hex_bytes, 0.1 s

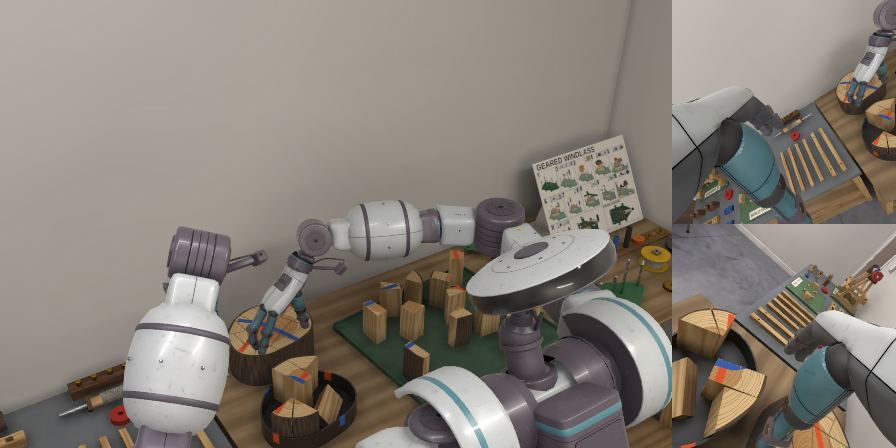R -141 1185 1448, -3 100 2, -75 -1 -66, 116, tips 21 -11 153, 30 126 154, 6 126 154. L -253 852 1063, 0 100 0, 52 0 -85, 119, tips 21 14 152, 30 -130 154, 6 -130 154. Base. Camera 1368, -1 52 86, 100 1 0

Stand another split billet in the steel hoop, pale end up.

9097ED7F37EF7FC6D30438008008008018107FE800800800800800800800800800000800800800800800800800800800800800800
